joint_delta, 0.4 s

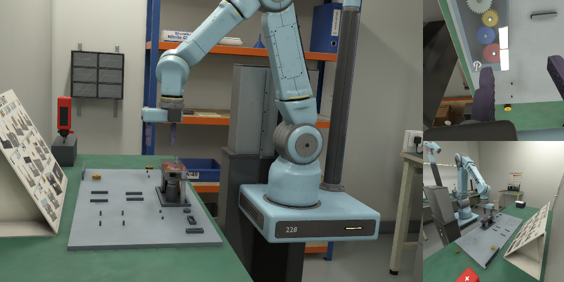R joints 89 10 -5 127 -12 50 -115, 39 -359 157, 0 0 -100, 12 -99 0, 52. Torso joints 498. Base. Camera 1244 -527 383, -96 23 -18, 22 97 6

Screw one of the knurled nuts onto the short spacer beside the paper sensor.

R618627533344489536254482 B500500500
